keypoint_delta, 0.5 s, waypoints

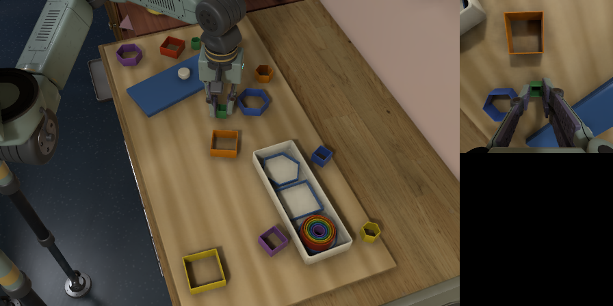R -13 775 712, 0 100 0, -99 0 11, 21. Base. Camera 1727, 0 80 60, 100 -1 0

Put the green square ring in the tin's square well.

R513454480495500496506500505 B500500500
